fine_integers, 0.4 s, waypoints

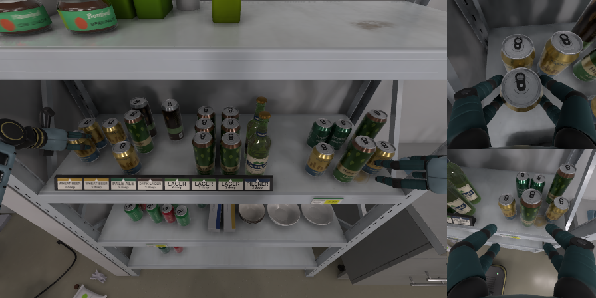R 417 -402 208, 70 9 -71, 14 -99 0, 75, tips 19 -46 131, 19 46 131, -19 46 131, -19 -45 131. L 635 505 93, 69 -9 -72, -13 -99 0, 54, tips 19 35 130, 19 -35 131, -19 -35 131, -19 35 131. Base. Head 0 45. Camera 135 1 556, 70 0 -71, 0 -100 0
41668,-40191,20783,-28515,-1979,-11823,7524,1895,-4580,13064,1857,4563,13107,-1857,4593,13090,-1857,-4528,13127,63496,50545,9311,28586,-1847,11640,5394,1904,3467,13040,1857,-3547,13100,-1857,-3498,13098,-1857,3503,13114,0,0,0,-6,7865

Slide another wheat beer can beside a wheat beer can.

41674,-40204,20774,-28450,-2069,-11806,7519,1893,-4584,13063,1857,4493,13110,-1857,4678,13083,-1857,-4546,13126,63455,50553,9237,28587,-1842,11661,5511,1907,3685,13041,1857,-3760,13099,-1857,-3709,13096,-1857,3715,13114,-4,-12,2,6,7861
